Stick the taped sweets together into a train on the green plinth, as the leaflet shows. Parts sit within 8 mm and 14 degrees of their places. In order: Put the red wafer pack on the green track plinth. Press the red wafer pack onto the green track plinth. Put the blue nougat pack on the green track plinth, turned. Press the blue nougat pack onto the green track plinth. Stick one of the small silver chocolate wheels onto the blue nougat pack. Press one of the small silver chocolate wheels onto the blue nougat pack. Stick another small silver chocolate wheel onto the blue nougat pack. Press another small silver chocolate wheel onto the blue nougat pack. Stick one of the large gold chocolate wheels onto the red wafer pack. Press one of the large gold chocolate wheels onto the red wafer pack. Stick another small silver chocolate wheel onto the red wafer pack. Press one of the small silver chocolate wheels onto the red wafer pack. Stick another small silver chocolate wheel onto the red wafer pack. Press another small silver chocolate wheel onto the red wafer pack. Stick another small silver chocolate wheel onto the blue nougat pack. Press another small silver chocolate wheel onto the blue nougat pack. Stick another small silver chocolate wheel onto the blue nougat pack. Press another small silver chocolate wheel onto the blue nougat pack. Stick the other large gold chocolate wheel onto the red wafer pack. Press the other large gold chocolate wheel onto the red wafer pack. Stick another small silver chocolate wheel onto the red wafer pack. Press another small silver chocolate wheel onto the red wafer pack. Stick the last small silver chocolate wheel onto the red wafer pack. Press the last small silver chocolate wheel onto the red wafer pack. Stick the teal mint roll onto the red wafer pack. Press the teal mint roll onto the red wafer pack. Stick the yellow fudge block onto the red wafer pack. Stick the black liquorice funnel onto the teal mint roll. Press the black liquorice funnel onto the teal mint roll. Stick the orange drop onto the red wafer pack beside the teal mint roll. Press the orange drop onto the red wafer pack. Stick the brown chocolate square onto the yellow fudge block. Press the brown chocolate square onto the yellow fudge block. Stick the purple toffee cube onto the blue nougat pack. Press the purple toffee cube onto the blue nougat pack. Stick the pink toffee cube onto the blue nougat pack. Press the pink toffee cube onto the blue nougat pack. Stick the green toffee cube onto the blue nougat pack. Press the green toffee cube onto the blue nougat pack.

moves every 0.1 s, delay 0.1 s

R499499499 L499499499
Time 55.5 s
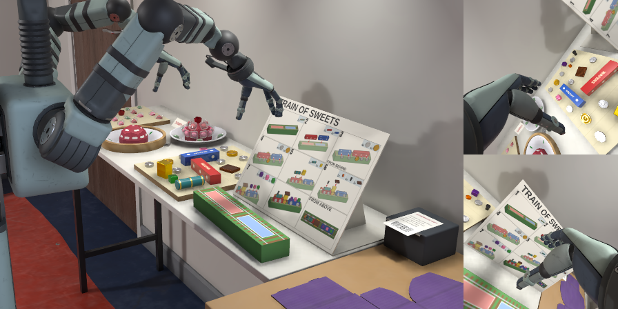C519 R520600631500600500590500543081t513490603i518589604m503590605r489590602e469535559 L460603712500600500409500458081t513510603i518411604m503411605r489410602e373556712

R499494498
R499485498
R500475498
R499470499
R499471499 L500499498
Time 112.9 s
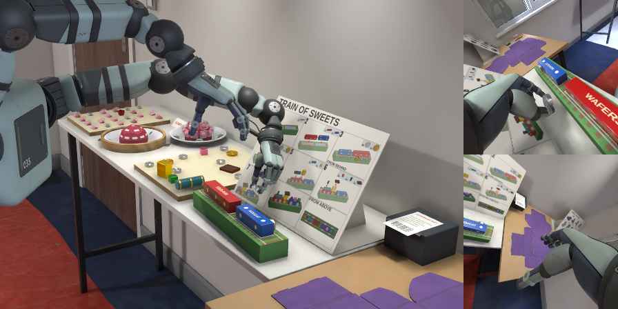C519 R498585545500600500599500488081t513490603i518589604m503590605r489590602e412531515 L522644619462591482456499590013t513478605i512442605m506464557r492465550e460585654

L500506468497497505500
L497504478
L497501488
L497500494
hold
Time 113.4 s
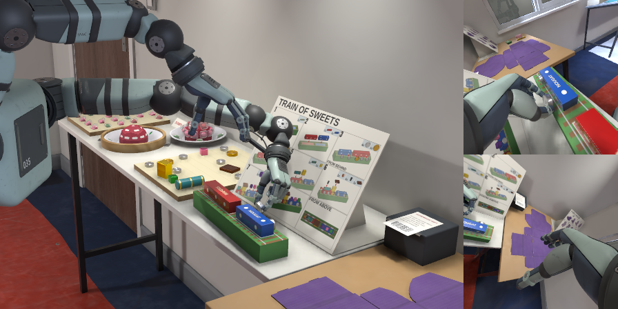C519 R497585545500600500599500488081t513490603i518589604m503590605r489590602e412530515 L524648603455586476452500588013t513478605i512442605m506464557r492465550e462593643

hold
L498499500500500500500
hold
hold
hold
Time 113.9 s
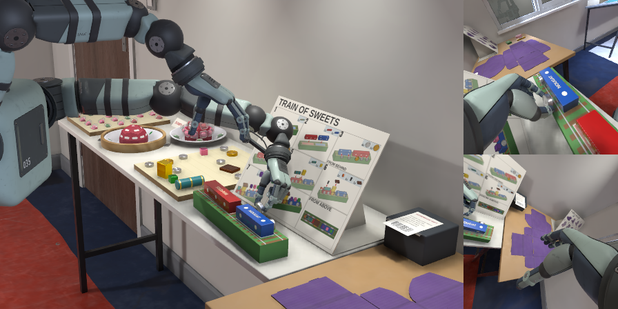C519 R497585545500600500599500488081t513490603i518589604m503590605r489590602e412530515 L524648603455586476452500588013t513478605i512442605m506464557r492465550e462593643

Lt499495499i501505499
hold
L496500501
hold
hold
hold
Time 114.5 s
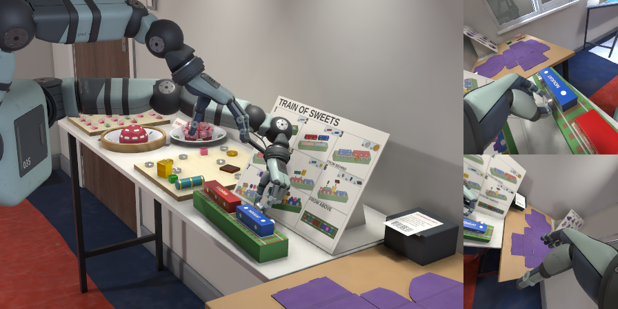C519 R497585545500600500599500488081t513490603i518589604m503590605r489590602e412530515 L523648603455586476452500588013t512478605i513442605m506464557r492465550e462593644

L497501499500499500500
L495503498499498500500
L493503498
L493502498500499500500
L494501498
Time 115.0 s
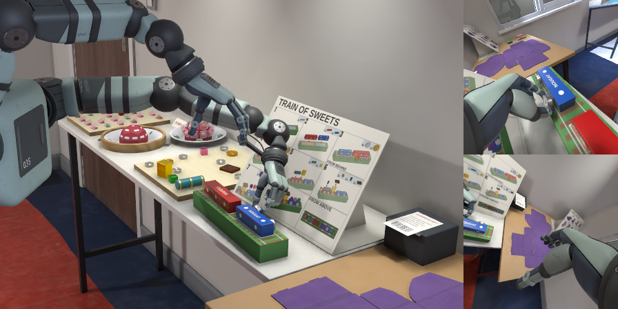C519 R497585545500600500599500488081t513490603i518589604m503590605r489590602e412530515 L522649603455585474451500587013t512478605i513442605m506464557r492465550e462592646

L495502498
L496502498
L496501498
L496500498t502495499
hold
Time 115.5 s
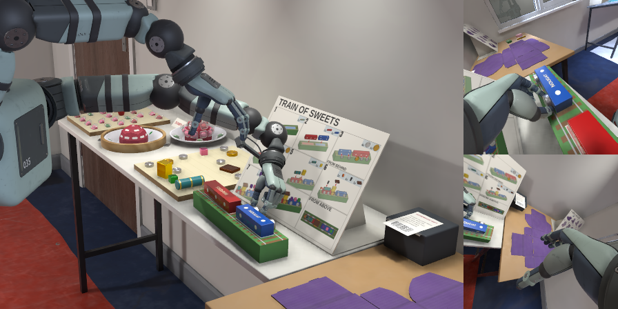C519 R498585545500600500599500488081t513490603i518589604m503590605r489590602e412530515 L521651602455586474450500587013t511478605i513442605m506464557r492465550e461590648

L497499499
hold
hold
hold
Lt501497500i500502500
Lt499500500i500501500
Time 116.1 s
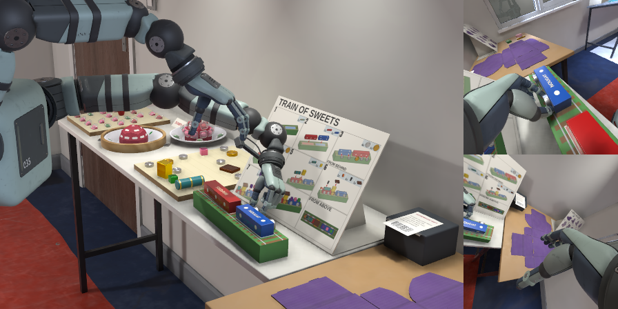C519 R497585545500600500599500488081t513490603i518589604m503590605r489590602e412530515 L520651602455585474450500587014t512479605i512442606m506464557r492465550e461590649

Lt500501500i500499500
hold
Lt500501500i500499500
Lt500501500i500499500
Lt500505500i500496500
hold
Lt501504500m500500503r500501503
Lm500500504r500501504
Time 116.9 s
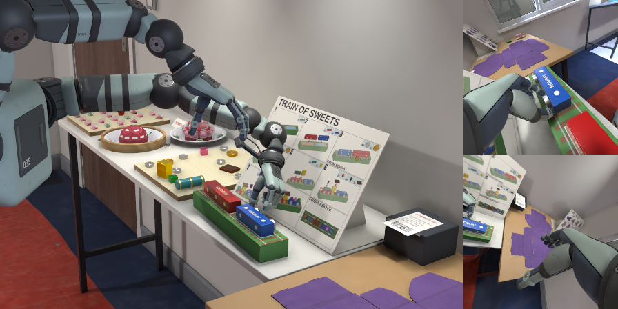C519 R497585545500600500599500488081t513490603i518589604m503590605r489590602e412530515 L520651602455586474451500587020t511483605i512438606m506463557r492465550e461590649

Lm500500504
Lr500500502
hold
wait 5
L501499501
L506499504
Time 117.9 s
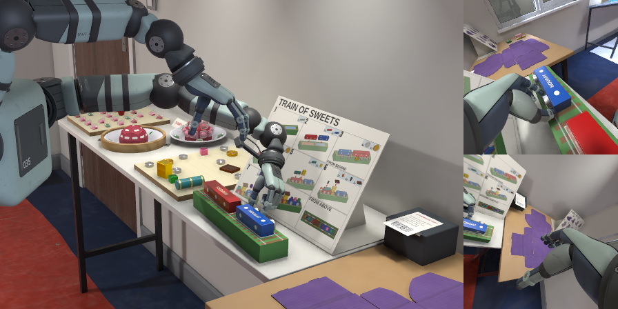C519 R497585545500600500599500488081t513490603i518589604m503590605r489590602e412530515 L520651602455586474450500587022t512485605i512437606m506464561r492466555e461590649

L506500507501500500500m500500501
L502500509504500500500r500500501
L496499511507500500500
L490498512508500500500
L488498509507500500500
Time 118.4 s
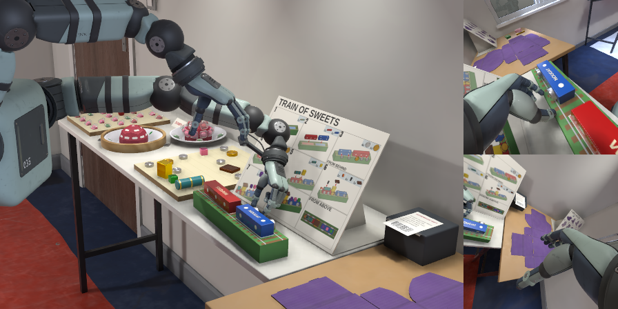C519 R498585545500600500599500488081t513490603i518589604m503590605r489590602e412530515 L522651606455587480451494587022t512485605i512437606m506464562r492466555e462591646

L488499503504500500500
L491500498
L494499498
Li501501500
hold
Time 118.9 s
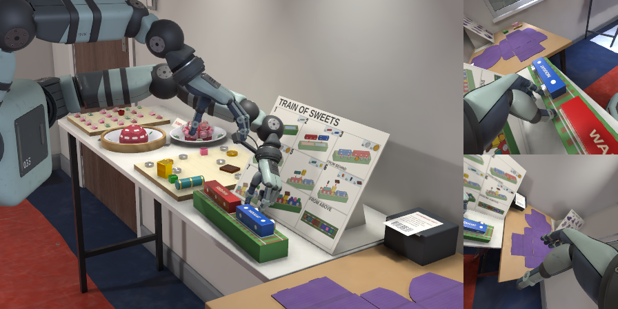C519 R498585545500600500599500488081t513490603i518589604m503590605r489590602e412530515 L519651608455588484450490586023t512485605i512436605m506464562r492466556e461584650

hold
L500498500i502502500
L504496502
L505489507i501502500
L502483513501500499500t500501500i500499500
L497480526502500497500t500505500i499495500
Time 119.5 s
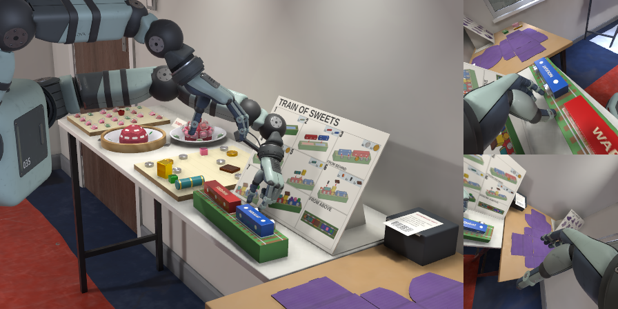C519 R497585544500600500599500488081t513490603i518589604m503590605r489590602e412530515 L520649609455588484450490586022t512485605i513437605m506464562r492466556e461585649

L492481538503499494500i499494500
L488484548504498490500t500505500
L485486552506498487500e475471541
L483488554507498486500i500499500
L483489553508498486500
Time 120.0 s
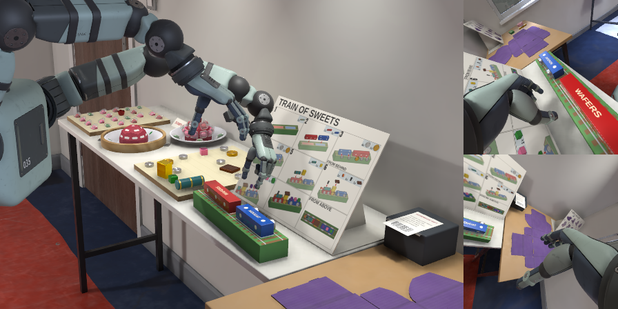C519 R497585545500600500599500488081t513490603i518589604m503590605r489590602e412531515 L517641630467594489447492584030t512490605i512432605m506464562r492466556e452571665

L483492554508498486500
L484494554509497486500
L485496555509497485500
L487496554509497486500
L488498555509497486500
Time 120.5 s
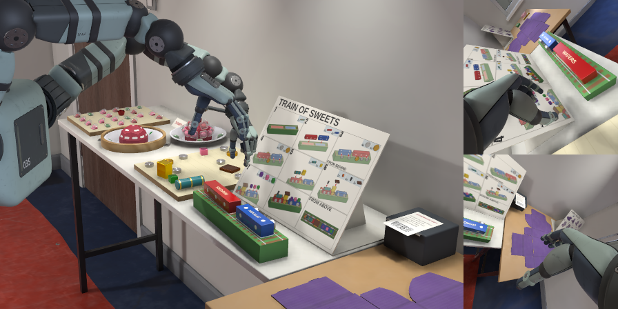C519 R497585545500600500599500488081t513490603i518589604m503590605r489590602e412531515 L509638658493600502442494581031t512491605i512431605m506464562r492466556e434561683

L489500555509497486500
L490503555509497486500e472509523
L492504556510497487500e474513521
L494505555510497487500e477515518
L494506555510497486500e478516516
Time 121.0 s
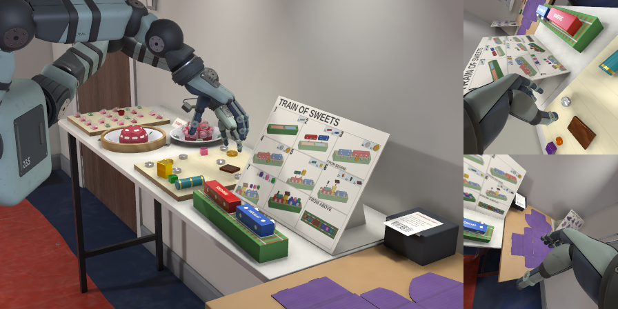C519 R497585545500600500599500488081t513490603i518589604m503590605r489590602e412531515 L505639688517597518436496577031t512491605i512431605m506464562r492466556e418564696

L495508555510497486500e481515513
L495509554510496487500e487510508
L496511554511496487500e494506504
L496511552510497488500e501507502
L497513547508497491500e506512502
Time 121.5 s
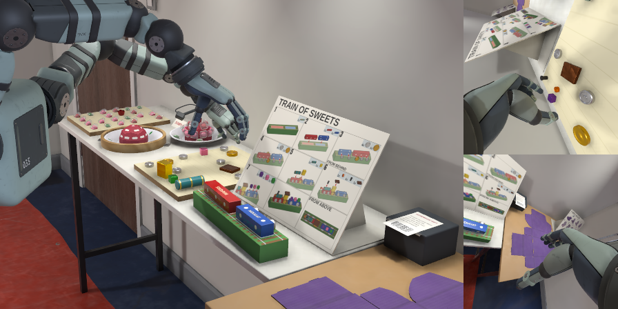C519 R497585545500600500599500488081t513490603i518589604m503590605r489590602e412531515 L504644717537586536431499572031t512491605i512431605m506464562r492466556e409570702

L497513539505498494500e509516502
L498513527503499496500e510516501
L498511516
L499506507501500499500
L499502502
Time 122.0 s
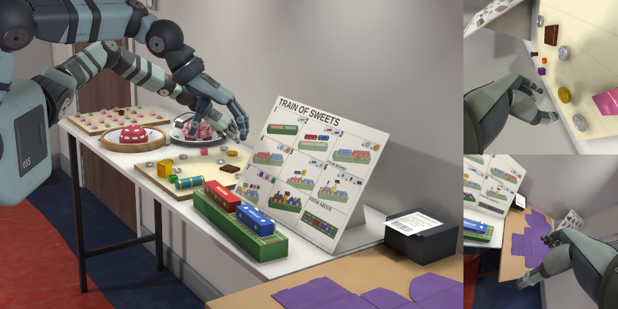C519 R498585545500600500599500488081t513490603i518589604m503590605r489590602e412531515 L503651736544578544429500570031t512491605i512431605m506464562r492466556e413577703

hold
hold
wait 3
L499498498
hold
hold
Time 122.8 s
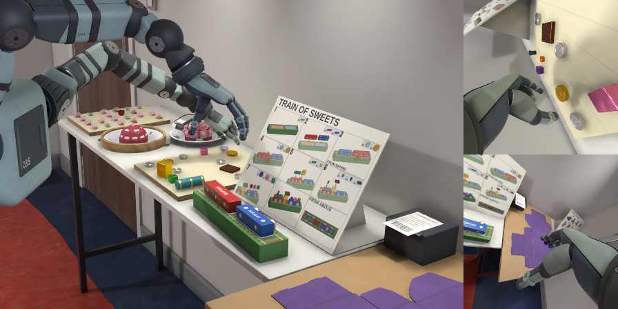C519 R497585545500600500599500488081t513490603i518589604m503590605r489590602e412531515 L503652736544578545429500570031t512491605i512431605m506464562r492466556e413578703

hold
L499502497
L500506495
L500512494
L500515496t500498500i500502500
L499515498t500495500i500505500
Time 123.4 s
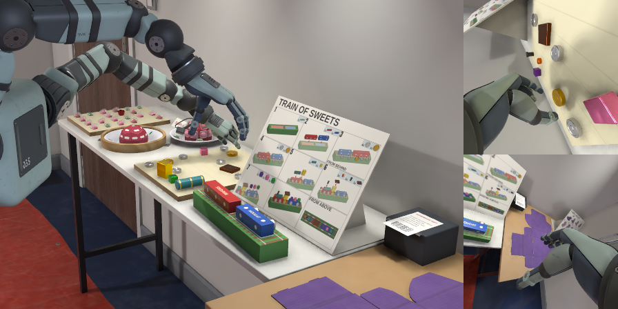C519 R497585545500600500599500488081t513490603i518589604m503590605r489590602e412531515 L504656735544578545429500570031t512491605i512431605m506464562r492466556e414579703

L499513499
L498508498t500496500i500505500
L498504498t500496500i500506500
Lt500496500i500506500
Lt500495500i500506500
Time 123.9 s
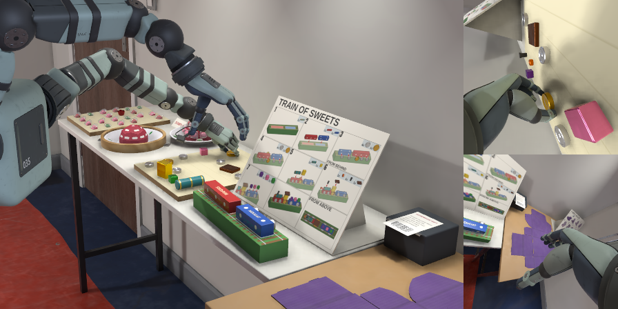C519 R497585545500600500599500488081t513490603i518589604m503590605r489590602e412531515 L504661735544578545429500570022t512485605i512439606m506464562r492466556e415584703

Lt501498499i501503499
Lt501494499i501507499m500500499r500500498
Lt501493498i501507498m500500497
L499497498t501492499i501508499r500500497
L498489495t500492499m500500497
L498479490499500501500m500500497r500500498
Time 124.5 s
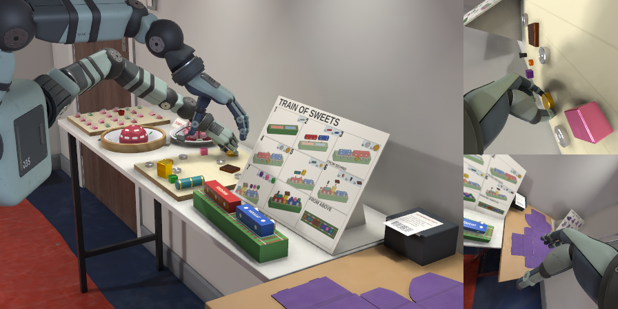C519 R497585545500600500599500488081t513490603i518589604m503590605r489590602e412531515 L504661735544578545429500570020t513484604i513440605m506464559r492466553e415584703

L498473477497501503500i501508498r500500498
L497474465495502505500
L496476455492503509500t501492499m500500498r500500498
L497479449489504512500
L498480446487505514500
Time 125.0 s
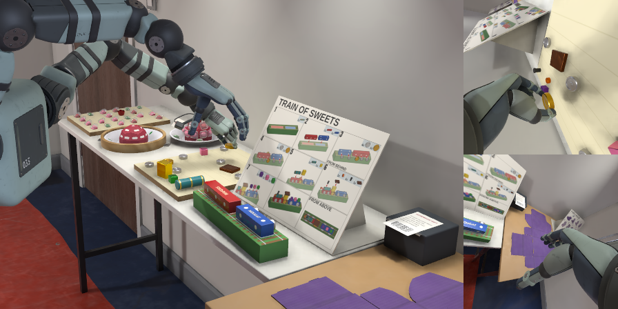C519 R497585545500600500599500488081t513490603i518589604m503590605r489590602e412531515 L503649718538585536431500573020t512484605i513441605m506463556r492466550e414570700

L499482446487505515500m500499498r500499499
L499484444488505515500
L500486444488505514500
L501488444488505515500
L503489444488505515500r500499499
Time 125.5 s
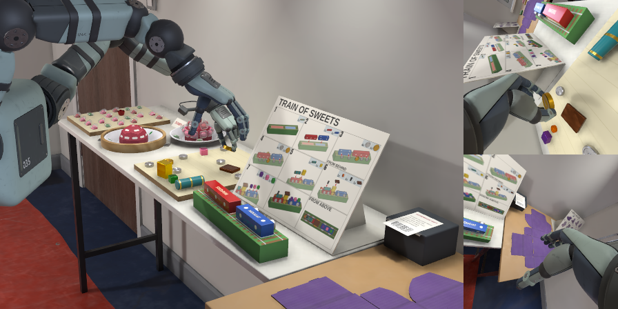C519 R497585545500600500599500488081t513490603i518589604m503590605r489590602e412531515 L503641689516598513438500578020t513484605i513441605m506462554r492465549e420559692

L505492443489505515500
L506494443489504515500
L508497443489504516500
L509500443489505516500
L511503443490505516500
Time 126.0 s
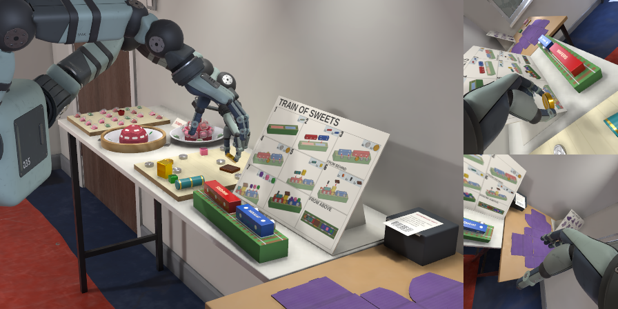C519 R497585545500600500599500488081t513490603i518589604m503590605r489590602e412531515 L506638659488599493445499583020t513484605i513441605m506462554r492464548e433559683

L513505443490505515500
L513507443490505515500
L512509445491505515500
L510510449493504513500
L507512456495502509500
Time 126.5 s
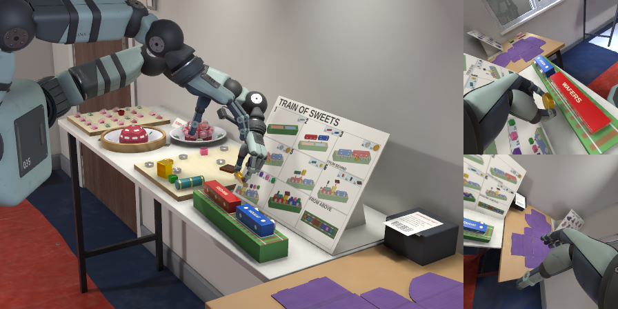C519 R498585545500600500599500488081t513490603i518589604m503590605r489590602e412531515 L512642630460589479453499588020t513484605i513441605m506462554r492464548e451574670

L502511469497501504500
L499510481
L498506491499500500500
L498503496
hold
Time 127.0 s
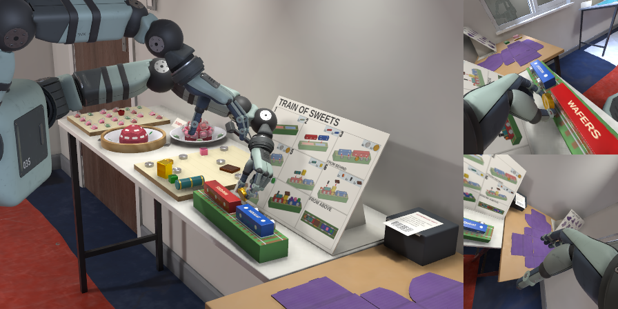C519 R497585545500600500599500488081t513490603i518589604m503590605r489590602e412531515 L514647619454586476454500589020t513484605i513441605m506462554r492464548e457583662

hold
L499499499
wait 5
L498499500
hold
hold
hold
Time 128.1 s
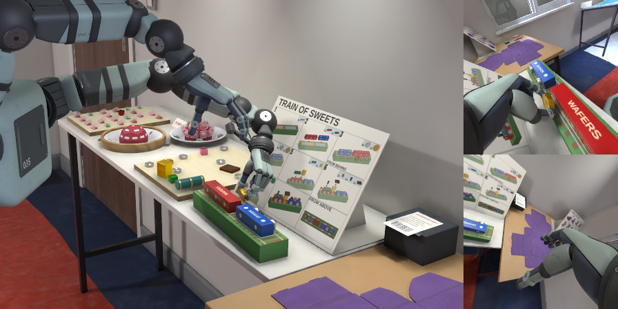C519 R497585545500600500599500488081t513490603i518589604m503590605r489590602e412531515 L514647619454586476454500589020t513484605i513441605m506462554r492464548e457583662

L498501497t501493499i501506499
L496503495501500500500i500506499m500500501
L495504494t501494499i500505499r500500501
L495502495m500500502
L495502497r500501501
L496501498t500495499r500501501
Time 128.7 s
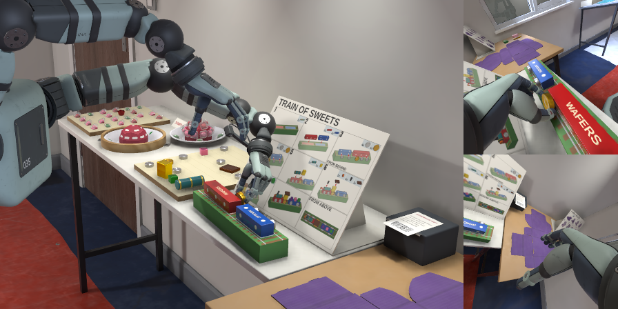C519 R497585545500600500599500488081t513490603i518589604m503590605r489590602e412531515 L513649617454586477454499589020t513484604i512440605m506462555r492464549e457583661

L497501499
L497501498t500496500i501504500
L496501498t500498500i500501500
Lt501500500i500499500
Lt501501500
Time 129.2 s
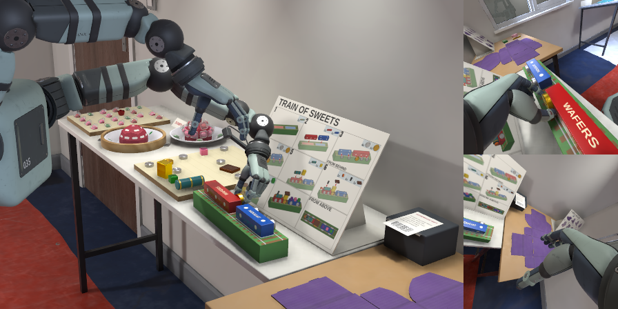C519 R498585545500600500599500488081t513490603i518589604m503590605r489590602e412531515 L511650616454586477454499589021t513485605i512440606m506462556r492465550e457582662

L498499500i500499500
Lt500501500i500499500
Lt500504500i500497500
Lt500506500i500494500m500500502r500500501
L499499501t500506500i500495500m500501504r500501503
L504499503t500503500m500501504r500501504
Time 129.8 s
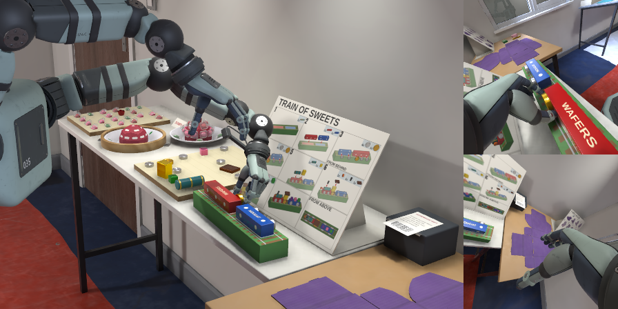C519 R497585545500600500599500488081t513490603i518589604m503590605r489590602e412531515 L511650616454586477454499589028t512489604i512434606m506463557r492465550e457582662

L509499506t500499500m500501504r500501504
L506499509503500500500r500500503
L499499513506500500500t500498500
L493498514507500500500m499500501
L489498513507500499500t500499500
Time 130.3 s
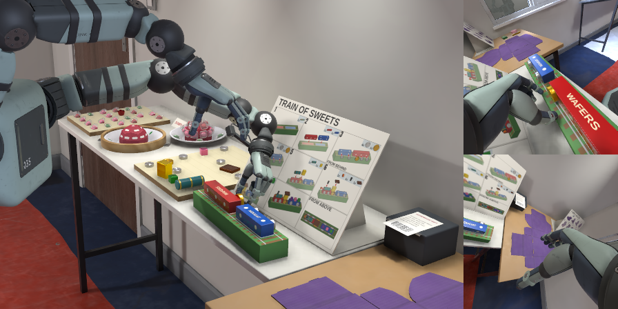C519 R498585545500600500599500488081t513490603i518589604m503590605r489590602e412531515 L513650621454587481454495589029t513489604i512433606m506464562r492466555e457583661

L488499507506500499500
L489499501
L492499498
hold
Li501501500
